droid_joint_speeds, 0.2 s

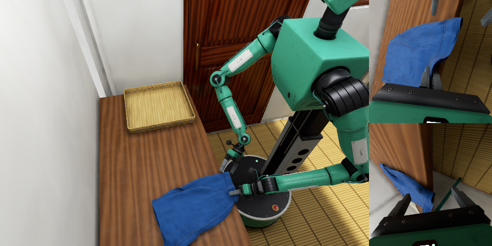R joints 46 5 -126 86 -19 -52 32, 360 140 817, 52 53 -67, -70 -19 -69, 105. L joints -33 16 -2 104 -150 24 -90, 371 285 828, 72 -20 -67, -70 -19 -69, 5. Torso joints 885. Base. Camera 693 741 1944, -9 -66 -75, -99 12 1

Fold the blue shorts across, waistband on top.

[0.00, 0.00, 0.00, -0.01, 0.00, 0.00, 0.00, 0.05, -0.02, -0.01, 0.00, 0.01, 0.00, -0.01, 0.00, 1.00, 0.000, 0.000, 0.000, 0.00]
